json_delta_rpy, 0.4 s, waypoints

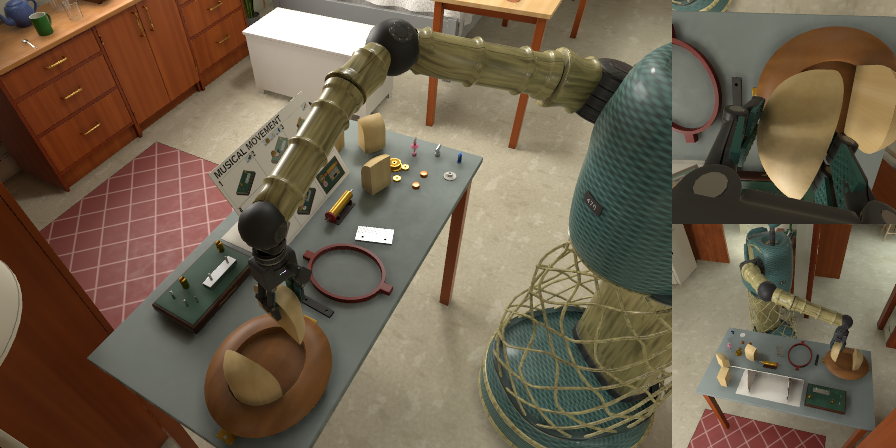R 892 17 984, -1 0 -100, 85 53 -1, 54. Camera 841 638 1838, -9 -68 -72, -98 20 -7

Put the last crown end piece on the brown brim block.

{"arm": {"position": {"x": 20.1, "y": 15.2, "z": -29.2}, "rotation": {"roll": 0.2, "pitch": -0.2, "yaw": 13.9}, "grip": 0.37}}
